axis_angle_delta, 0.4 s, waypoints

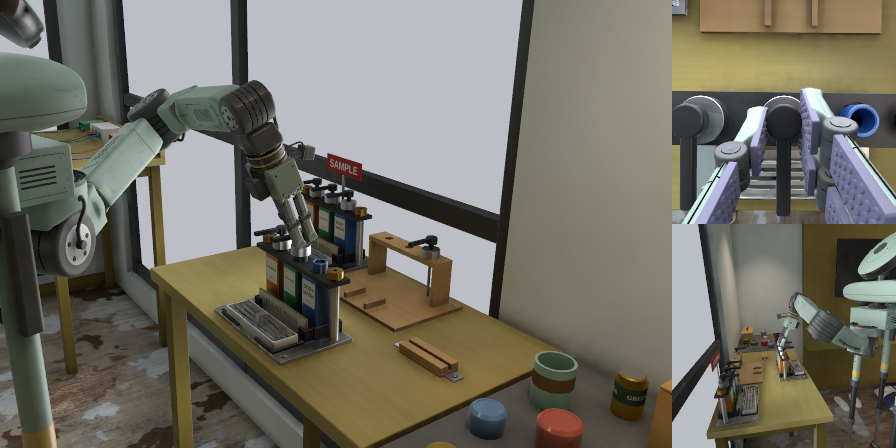R 543 -262 165, 38 -10 -92, -26 -97 0, 21. Camera -271 -987 545, 75 59 -32, 62 -78 2

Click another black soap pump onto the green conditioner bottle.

position: 0.1 0.0 -1.7; rotation: -0.53 -0.84 0.11 0.1; gripper: 1.2
